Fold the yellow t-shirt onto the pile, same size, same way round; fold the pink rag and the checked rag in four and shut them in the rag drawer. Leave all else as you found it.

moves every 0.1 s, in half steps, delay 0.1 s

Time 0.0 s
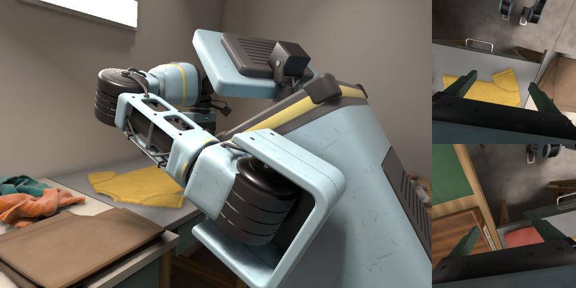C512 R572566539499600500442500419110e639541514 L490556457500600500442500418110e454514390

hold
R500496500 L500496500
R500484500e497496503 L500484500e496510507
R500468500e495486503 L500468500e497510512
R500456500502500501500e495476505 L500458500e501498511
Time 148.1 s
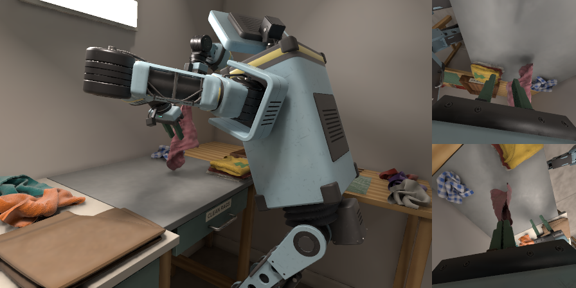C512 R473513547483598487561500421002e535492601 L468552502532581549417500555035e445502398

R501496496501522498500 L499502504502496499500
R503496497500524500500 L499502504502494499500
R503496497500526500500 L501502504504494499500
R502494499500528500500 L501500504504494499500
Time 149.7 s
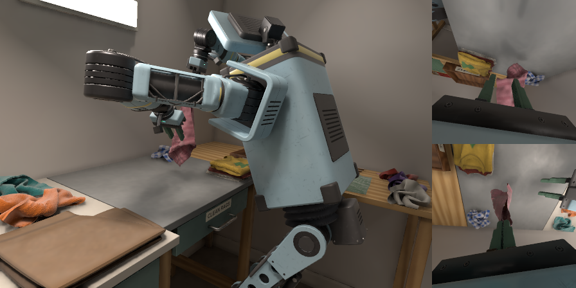C512 R475509544480598505475500403002e536480596 L468553507524573563408498538035e446504396

R503494497500538500500 L498500508504492499500
R503500497500538500500 L498504508505492497500
R503498497500538500500 L500502506507492498500
R505498497501538498500e500480485 L500502506506492500500
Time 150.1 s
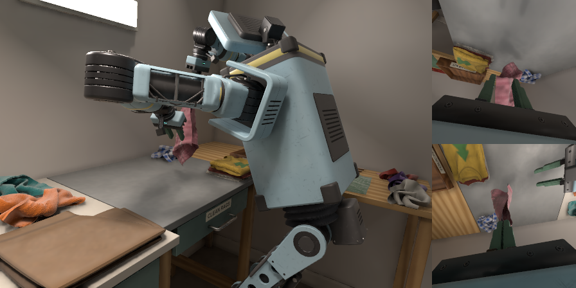C512 R476509543482598510449500414002e536475594 L467553508522571568405498532035e446505395

R505498495501536498500 L500500506504492499500
R503498495500536500500 L498500506505492497500
R503500497500538500500 L498502508505492497500
R503498497500536500500 L498502508504494499500
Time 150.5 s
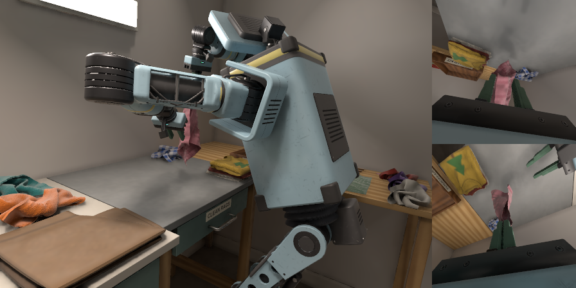C512 R477508542486598515427500431002e535472591 L467553510518567572404498527035e446505395

R503498497500536500500 L500502506504494499500
R503500497500536500500 L500502506504492499500
R503500497500534500500 L498502506504492499500
R503498497501534498500 L498500506504492499500
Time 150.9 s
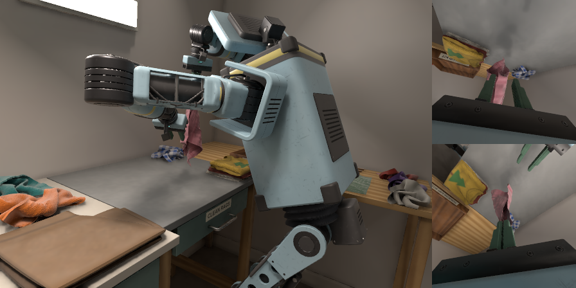C512 R478508541491598518411500453002e534470588 L467554511515565575402498521035e446506395

R503498495501532498500 L500500506505492497500
R503500497502532501500e500486485 L500502506505494497500
R503500497500532500500 L498502506504494499500
R503498497500530500500 L498500506504494499500e499498504
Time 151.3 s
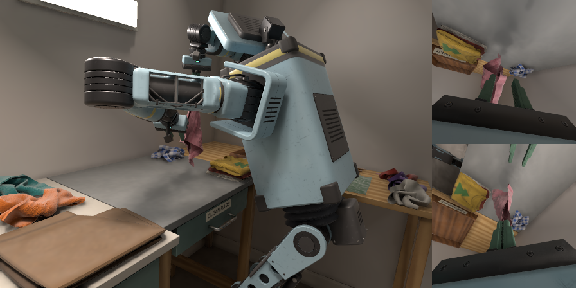C512 R478508540496598520403500477002e534468585 L467554512512562577401499516035e446508395

R503498497500528500500 L500500506504494499500
R503500497500528500500 L501502504502494499500
R501502498500526500500 L499504504502494499500
R501500498500524500500 L497502505502496499500
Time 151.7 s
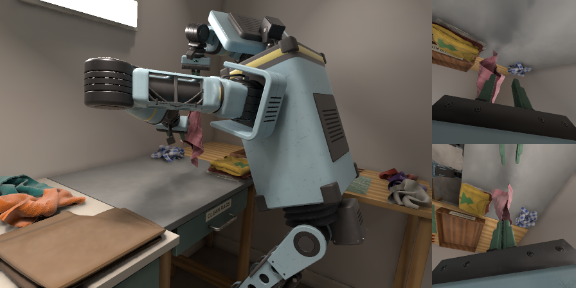C512 R479508540500598520400500498002e533466583 L467554514509560579401499512035e445508396

R502500499501522498500 L497500505502496499500
R502500499501522498500 L497500505502496499500
R501500496500520500500e503488490
R501498496500518500500
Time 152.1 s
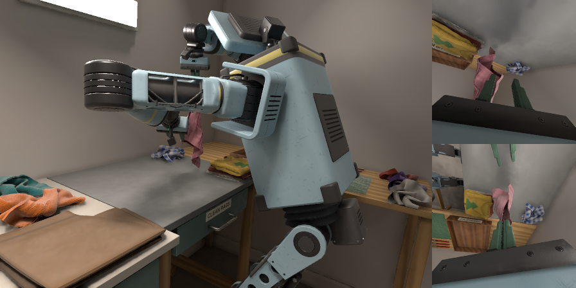C512 R479508539504598520401501515002e533466582 L466555515507559581400500509035e445509396

R501498498500516500500e507482489 L499500502502498501500
R502500499500514500500
hold
R500502500500502500500
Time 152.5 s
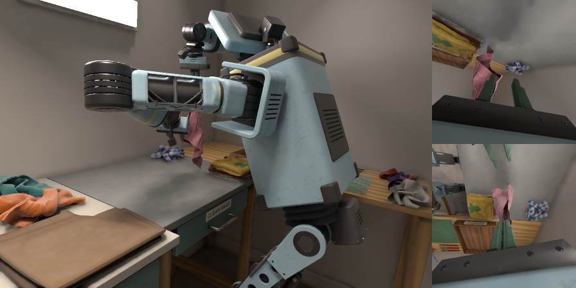C512 R479508539506598520403501525002e534462579 L466555515506558581400500508035e445509396

Re505494497
hold
L500500500
hold
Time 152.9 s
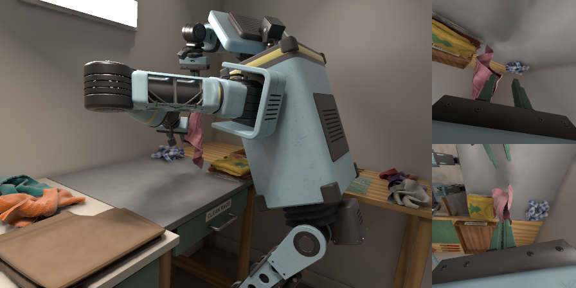C512 R479508539506598520403501526002e534462579 L466555515506558581400500508035e445509396

hold
hold
hold
hold
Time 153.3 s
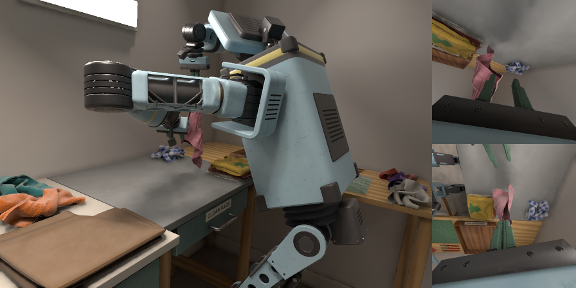C512 R479508539506598520403501526002e534461579 L466555515506558581400500508035e445509396

hold
hold
hold
hold
L502502509500496500500
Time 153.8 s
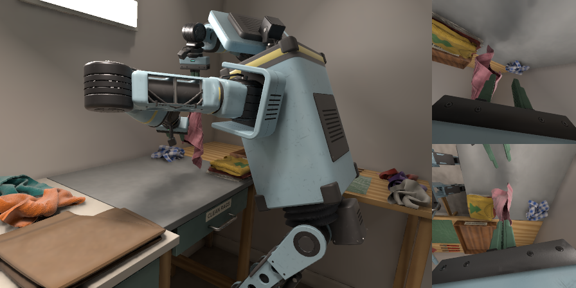C512 R479508539506598520403501526002e534462579 L466555515506558581400500508035e445509396

L505502520500494500500
L505500526502494499500
L503500519502494499500
hold
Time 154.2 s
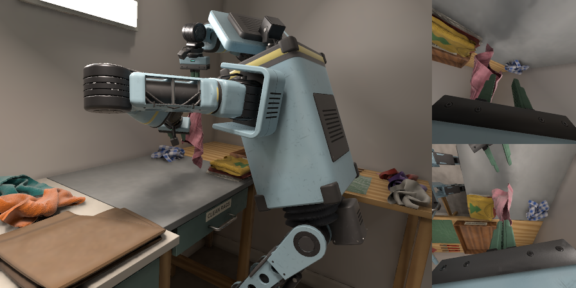C512 R479508539506598520403501526002e534462579 L467555518504557582400500505035e443511401

hold
hold
L502502509
L502506517
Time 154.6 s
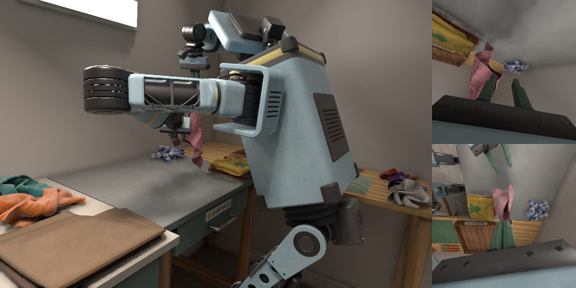C512 R479508539506598520403501526002e534461579 L467555519503557582400500503035e442511402

L502510525
L504510530
L505510535500498500500
L503512536
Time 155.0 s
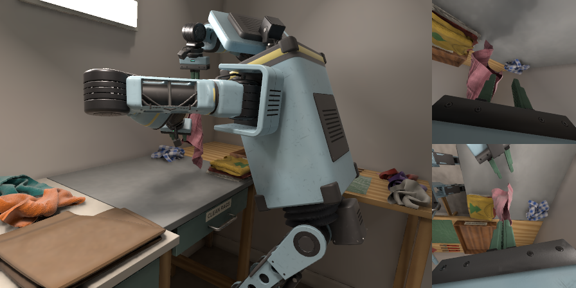C512 R479508539506598520403501526002e534462579 L467557524503557582400500503035e439513408

L503514536
L503514536499498502500
L503512534e490508545
L504510532e492504539
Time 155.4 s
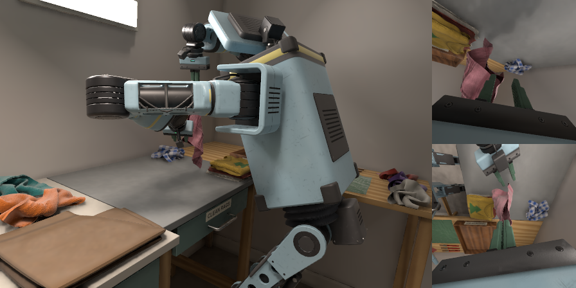C512 R479508539506598520403501526002e534461579 L468559532501557582400500502035e436516418

L503508526
L503506519500498500500
L501504511
hold
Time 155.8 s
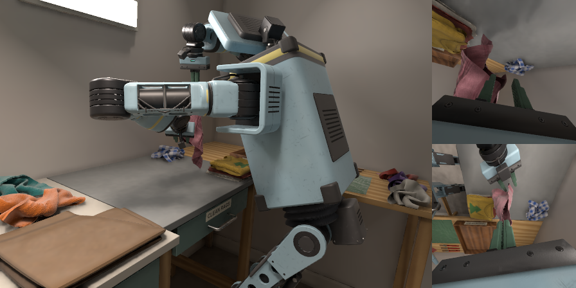C512 R479508539506598520403501526002e534461579 L469561538500557582400499501035e435518425

hold
hold
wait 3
L500500500500500500493
hold
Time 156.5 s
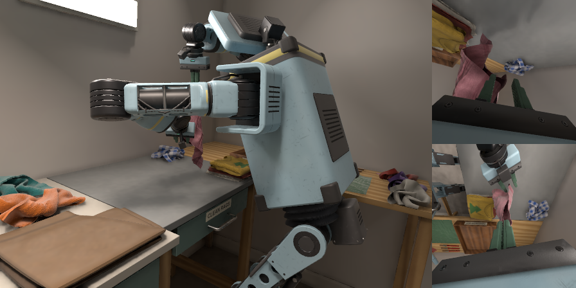C512 R479508539506598520403501526002e534462579 L469561538500557582400499500035e435518425

hold
L500500500500500500493
hold
L500500500500500500493
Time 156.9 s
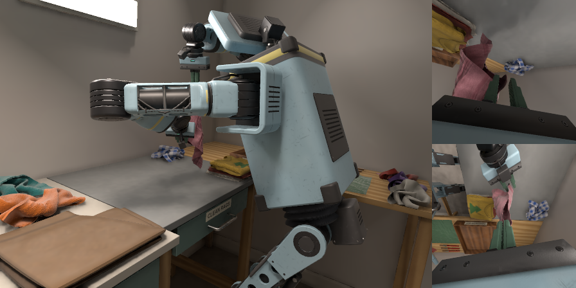C512 R479508539506598520403501526002e534462579 L469561538500557582400499500021e435518425

hold
L500500500500500500495
hold
L500500500500500500497
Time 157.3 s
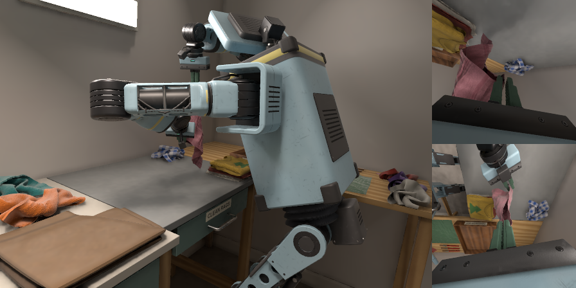C512 R479508539506598520403501526002e534462579 L469561538500557582400499500009e435518425

hold
L500500500500500500497
hold
hold
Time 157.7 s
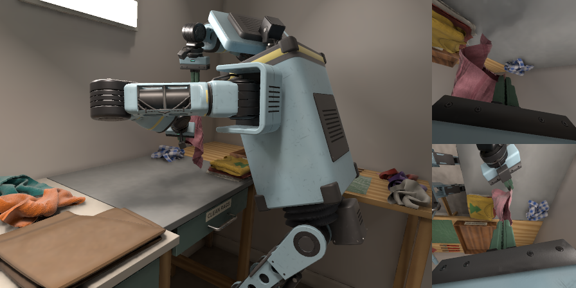C512 R479508539506598520403501526002e534462579 L469561538500557582400499500002e435518425

L500500500500500500504
hold
hold
hold
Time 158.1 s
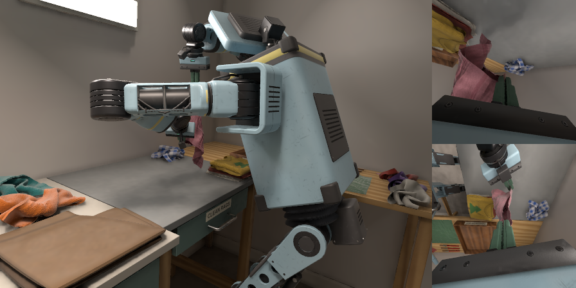C512 R479508539506598520403501526002e534462579 L469561538500557582400499500002e435518425

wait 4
R500500500500496500500 L497500495498502499500
R499502502499490502500 L494498492496504499500
R501504502499486502500 L492498490496504499500
R501504502498484499500 L493498488494506500500
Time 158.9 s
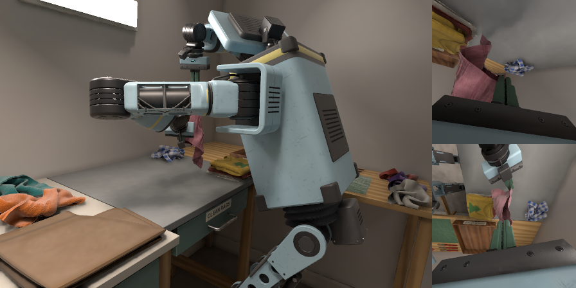C512 R479508539505598520402500522002e535462579 L468561538501558581400500502002e435516424

R502504501498482499500 L493498486494506500500
R499504502498480499500 L492498485494506500500
R499504502498478501500 L492498485492508500500
R499504502498478501500 L490496485491508502500
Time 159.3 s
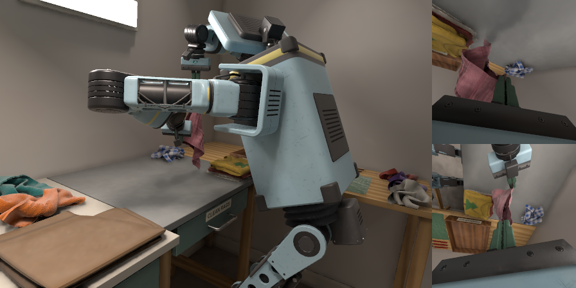C512 R480509539502598519400500509002e535463582 L467561535505562578400500506002e435512422

R501504502498476499500 L490496485491508502500
R501506502498474499500 L490494483491508502500
R501506502498472499500 L490494483489510501500e504460493
R501506502498472499500 L491494481489510501500e506460493
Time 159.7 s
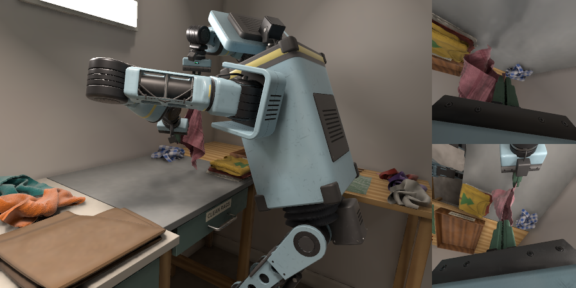C512 R480510540499598518400500491002e535465584 L464560531508567574401499512002e436505420

R501506504498472501500 L489492480489510501500e506466491
R501506502498470501500 L489492480489510501500e506470491
R501508502498468499500 L489492480489510501500
R499504502498468499500 L488488482489510503500
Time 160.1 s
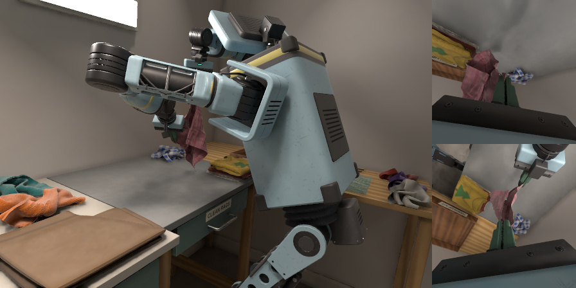C512 R480511541495599515405500469002e536467588 L462559527513573568402500519002e437498418

R499508504499468498500 L489492480489510503500
R501506504498466499500 L489488480489512503500
R501506504498466499500 L489488480489512503500
R501508504496466499500 L490488483489512503500
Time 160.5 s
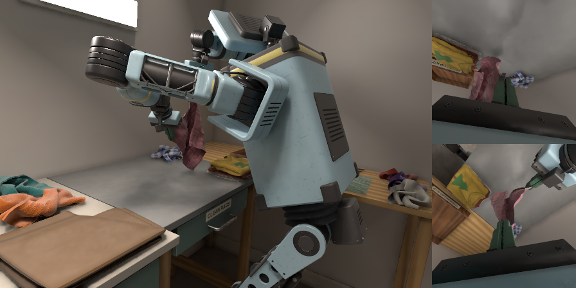C512 R480512541492599513415500447002e537470591 L460556523517578560404500527002e439495416

R501508502497464497500 L491486481489512503500
R501506502499464498500 L489486480488512505500
R501506504499464498500 L489484480488512505500e504484499
R501508504498462499500e505512512 L491484481488512505500e503482503
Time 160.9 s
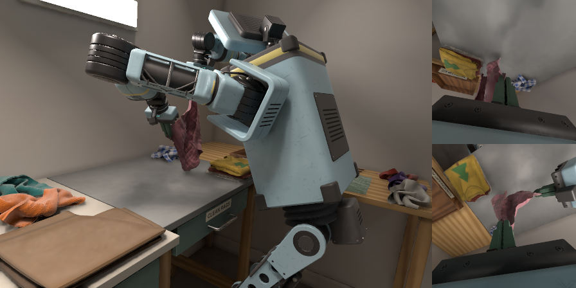C512 R480514542491599508432500427002e537474594 L457553519519583552407500535002e439494415

R501508504498462499500 L490484483488512505500
R501504502499464498500 L490482485488512505500
R501510504499464498500 L492486483486512505500
R501508504499464498500 L492482483488512507500
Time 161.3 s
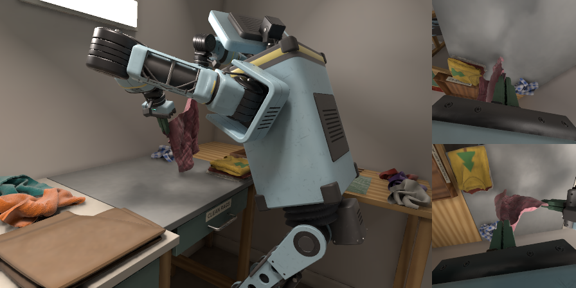C512 R480516543491599505455500411002e537477596 L455550515520588543410500544002e440490415

R501508504499464498500 L492482483490512508500
R501506502499462498500 L492480483490512506500
R501508502501462498500 L492480483488512505500
R501508504501464498500 L492480485488512507500
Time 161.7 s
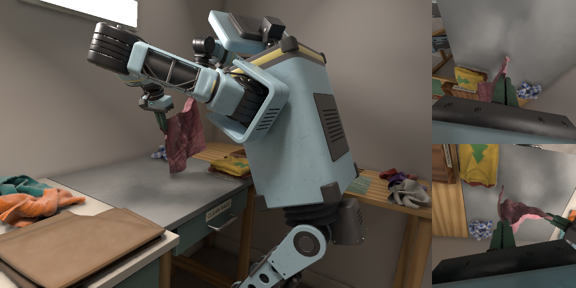C512 R481517544492600501482500402002e537481598 L454546511520592533414500552002e440488416

R501508504501466498500e499510504 L493482486490510508500
R501506504499466498500e499506502 L493482486490506508500e505480503
R501506502501466498500 L493480488490502506500e506478508
R501506502501466498500 L495478488490500506500
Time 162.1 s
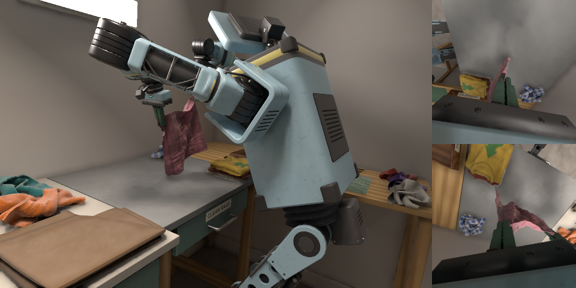C512 R481519545494600499508500400002e537483599 L452542508517596524418500557002e441484418

R499508504501466498500 L495480488490500506500
R499506504501468498500 L494480490492500508500
R501506502501470498500 L494480490492500508500
R501506502501470498500 L497480489490500506500
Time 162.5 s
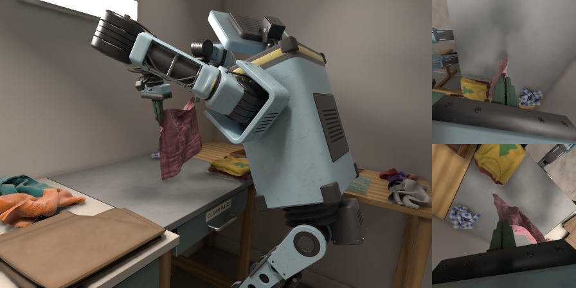C512 R481520545495600498533500406002e536486600 L451537505512598518418500557002e442481419

R501506502501470498500 L498480491491500504500
R501506502501470498500e502494501 L498480493492500506500
R501506502502472499500e507480498 L498480493492500506500e503490505
R501504502502474499500 L498480493492502506500e506484508
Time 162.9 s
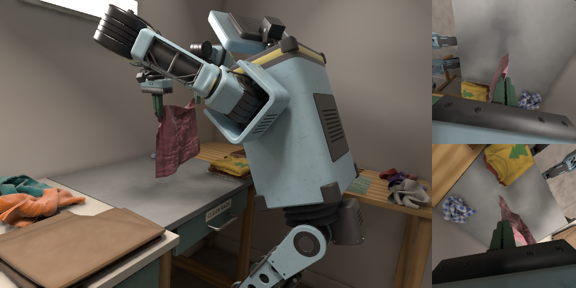C512 R481522546498600498553500415002e536487600 L450533503508599511418500557002e443477420

R499506502501476498500 L498484493493502504500e504488507
R499502504501476498500 L497480495495500505500e502492507
R501506504501478498500 L499486498495500505500e498500508
R499506502500480500500 L499486496495500505500e499500510
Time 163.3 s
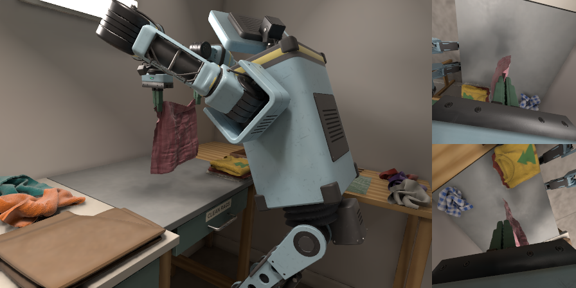C512 R481523546499600499568500427002e536486600 L450528502504600506418500558002e444475422

R500504500502482501500 L499484496495500503500
R502504501502482499500 L501486498495500503500
R502502501500484500500 L501488498495500503500
R499504502500488500500 L501490498495500503500
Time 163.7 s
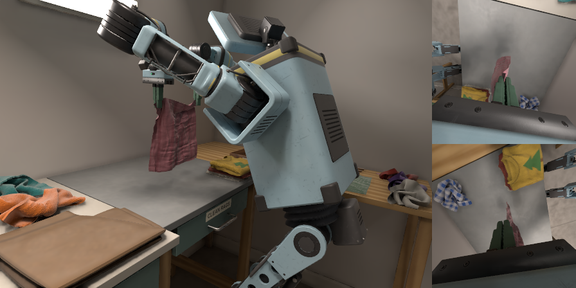C512 R481523547500600500578500437002e535488600 L450525501501600502418500558002e444474423

R499502502500492500500
L500498500
hold
hold
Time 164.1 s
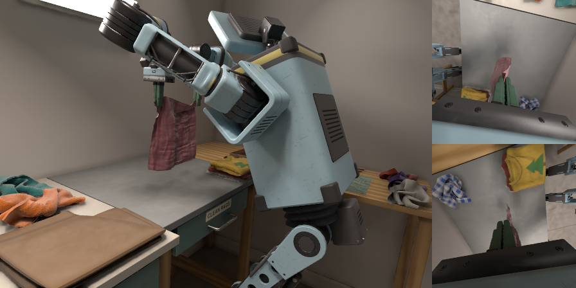C512 R481524547500600500582500443002e535489600 L450524501500600500418500558002e445473424

hold
hold
hold
hold
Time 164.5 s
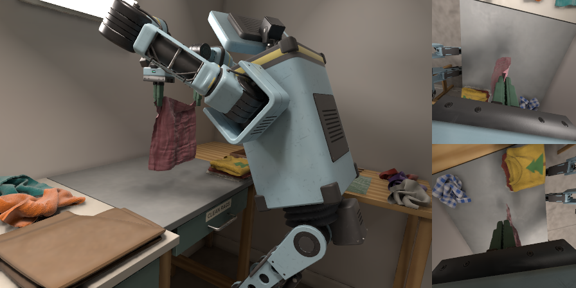C512 R481524547500600500582500442002e535488600 L450524501500600500418500558002e445473424

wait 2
R502500499 L501500496
R507500498 L502500492
R509500496 L501498488
R509498496 L502498486
